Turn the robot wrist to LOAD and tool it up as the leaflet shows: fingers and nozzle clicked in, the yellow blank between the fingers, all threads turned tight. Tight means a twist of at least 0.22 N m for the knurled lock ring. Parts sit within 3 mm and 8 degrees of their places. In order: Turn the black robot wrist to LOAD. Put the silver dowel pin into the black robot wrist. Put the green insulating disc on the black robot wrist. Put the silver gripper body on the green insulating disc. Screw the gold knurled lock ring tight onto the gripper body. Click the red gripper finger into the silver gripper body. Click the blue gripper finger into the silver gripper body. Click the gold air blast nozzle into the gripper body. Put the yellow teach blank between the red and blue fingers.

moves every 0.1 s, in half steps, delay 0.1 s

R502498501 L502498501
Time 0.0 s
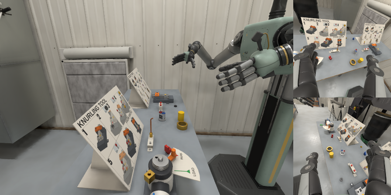C521 R566532505449537422414479547126t500425645i523574647m500574647r477574647e656546590 L568527375421543544542486590126t500576645i523426647m500426647r477426647e695466330

Li500498499r500498499
Li500490495r500490495
Li500486493r500486493
Li500481489r500481489
Li500485491r500485491
Li500488492r500488492
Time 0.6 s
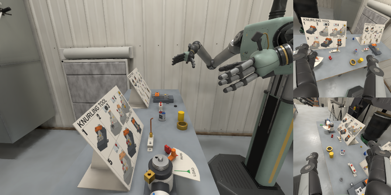C521 R566532505449537422414479547126t500425645i523574647m500574647r477574647e656546590 L568527375421543544542486590126t500576645i523405635m500426647r477405635e695466330

Li500491493r500491493
hold
hold
L504496500t500496500m500504500
L504494500t500493500m500508500
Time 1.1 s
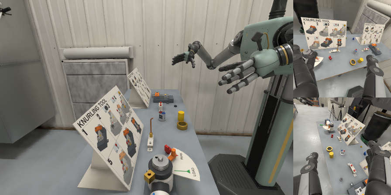C521 R565532505449537422414479547126t500425645i523574647m500574647r477574647e656546590 L568527375421543544542486590126t500575645i523398629m500427647r477398629e696466330

L502494501t500490500m500510500
Lt500490500m500510500
Lt500491500m500510500
Lt500492500m500510500
Lt500494500m500511500
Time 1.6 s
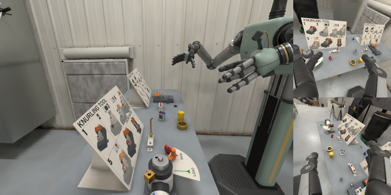C521 R565532505449537422414479547126t500425645i523574647m500574647r477574647e656546590 L568526375421543544542486590100t500561646i523398629m500444647r477398629e696466330

Lt500494499m500511500
Lt500493499m500511497
L506496502t500492499m500511492
Lt500492500m500511489
Lt500491498m500510487
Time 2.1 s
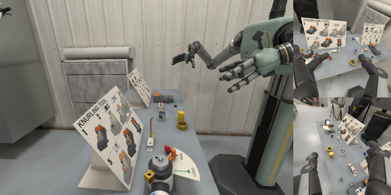C521 R565532505449537422414479547126t500425645i523574647m500574647r477574647e656546590 L569526375421543544542486590071t500551645i523398629m500462639r477398629e696465330

Lt500491495m500504493
Lt500491492m500504495
Lt500491489
Lt500491488
Lt500491494m500505498
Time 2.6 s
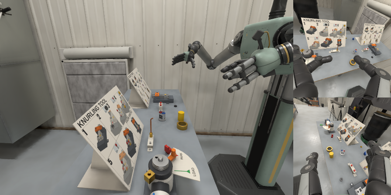C521 R565532505449537422414479547126t500425645i523574647m500574647r477574647e656546590 L569526375421543544542486590047t500534632i523398629m500470630r477398629e696465330

L502498501t500503502m500501500
L500500504503500499500t500502501
L496500507506498499500t500499498
L492500509508496495500t500495498i500502502m500508497r500502502
L489502514510494495500t500501500i500500499m500499500r500500499
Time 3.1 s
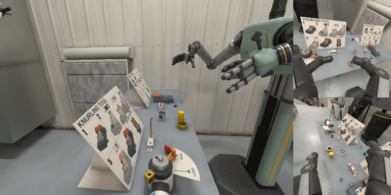C521 R566532505449537422414479547126t500425645i523574647m500574647r477574647e656546590 L567526377421543544540481590041t500532630i523398630m500474629r477398630e694466329

L484504518516494494500t500500499m500498501e473506487
L481504521519494493500t500499499e466506486
L478504526521492490500e463510483
L476504530524490489500t500499499i500498498m500499500r500498498e461516482
L474504533529488488500e456518483
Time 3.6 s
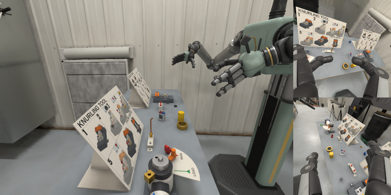C521 R565532505449537422414479547126t500425645i523574647m500574647r477574647e656546590 L561528383422541546532462587044t500532630i523402633m500471631r477402633e685469325

L472504539533486486500i500498498r500498498e449518484
L470504543533486486500i500495496e447524483
L470506547539486484500r500498498e441532484
L469506552542484482500i500496496e439536484
L468504553546482480500i500497497e437540488
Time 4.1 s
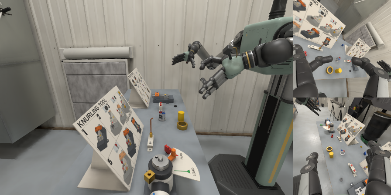C521 R565532505449537422414479547126t500425645i523574647m500574647r477574647e656546590 L551530397421536550509427568044t500532629i523400632m500470631r477404635e670477321

L469504556550480478500i500497497e435546489
L471504560555480478500e436552492
L472502563557480477500e432556499
L472504563562478473500
L474502562566478471500i500496496
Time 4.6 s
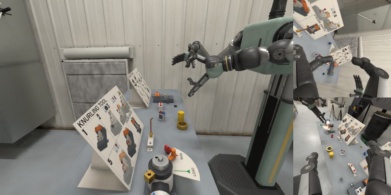C521 R565532505449537422414479547126t500425645i523574647m500574647r477574647e656546590 L542531414419528551478404518044t500532629i523400631m500470631r477405635e652491320

L475500560567478470500
L478500560571476467500e441578517
L480498554574474467500e447582523
L482500550579474465500e453588529
L481500547583472463500e457590534
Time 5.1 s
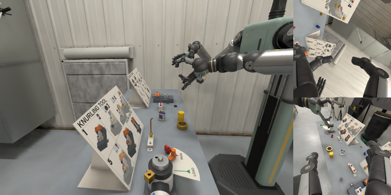C521 R565532505449537422414479547126t500425645i523574647m500574647r477574647e656546590 L536531428415520548455424453044t500532629i523400631m500470631r477405635e637512325

L485502542583472460500e462590540
L486502536584472462500e471590545
L489508528584470462500e477590550
L490512522588468459500e483590556
L491514518588466459500e490588560
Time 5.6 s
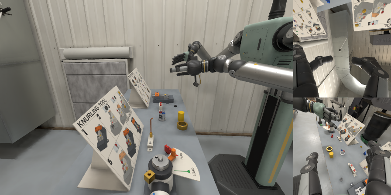C521 R565532505449537422414479547126t500425645i523574647m500574647r477574647e656546590 L532534437409520537465513407044t500532629i523400631m500470631r477405635e630537337

L494518513585466460500e497584564
L497524508585464460500e504580567
L500530504585462460500e509576570
L502534501585460460500e514572574
L507538497582460462500e518566571
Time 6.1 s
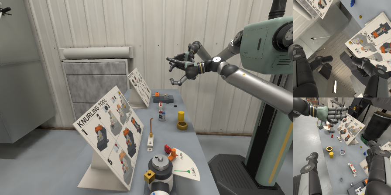C521 R566532505449537422414479547126t500425645i523574647m500574647r477574647e656546590 L531542439408532524515583446044t500532629i523400631m500470631r477405635e632558356

L510542495580458461500e523560572
L513546494575456461500e524554573
L515548495570456464500e526544571
L519550496568456465500e528540568
L522550495563458465500e527532562
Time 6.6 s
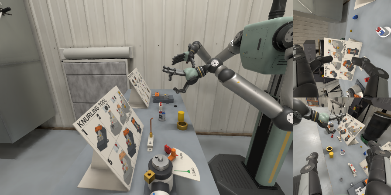C521 R566532505449537422414479547126t500425645i523574647m500574647r477574647e656546590 L535555438415550515552584516044t500532629i523400631m500470631r477405635e641573376

L525550495558458466500e526526560
L529550495554456468500e528524561
L532548499549458468500e528522561
L531544501546460470500
L531540503540464471500
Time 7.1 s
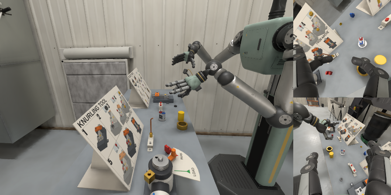C521 R566532505449537422414479547126t500425645i523574647m500574647r477574647e656546590 L542569437428568513554544572044t500532629i523400631m500470631r477405635e650580392

L529536500533466474500e520508544
L526534500530470476500
L525530502526474479500
L524524504522476484500
L521520501519478486500e511502516
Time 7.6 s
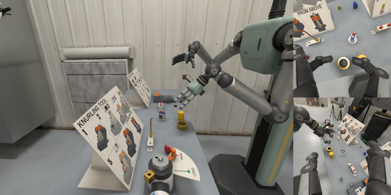C521 R566532505449537422414479547126t500425645i523574647m500574647r477574647e656546590 L550578438440579515537510592044t500532629i523400631m500470631r477405635e655581402

L518516502513484487500e509502523
L513512501509488489500
L510506499506494494500
L506502499504498498500
hold
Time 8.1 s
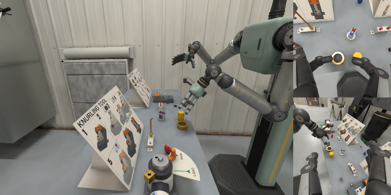C521 R566532505449537422414479547126t500425645i523574647m500574647r477574647e656546590 L553582439445582516528500596044t500532629i523400631m500470631r477405635e658582407

hold
hold
hold
L500498496
hold
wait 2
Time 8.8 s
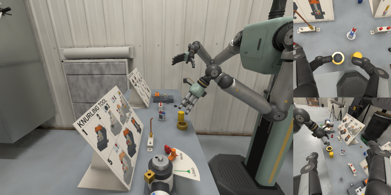C521 R566532505449537422414479547126t500425645i523574647m500574647r477574647e656546590 L552582438445582516528500596044t500532629i523400631m500470631r477405635e658582407

L495498478500490500500
L488498456500480500500
L481498440500474500500
L479498429501468498500
L478498427499466497500
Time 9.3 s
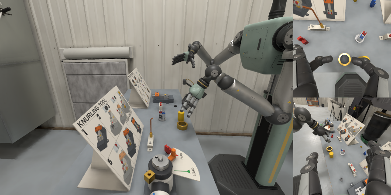C521 R566532505449537422414479547126t500425645i523574647m500574647r477574647e656546590 L548582424444583503506500600044t500532629i523400631m500470631r477405635e653581396

L477496425499466497500
L477496425501466498500
L475498424501466498500
L476498423499466497500
L477496425501466498500
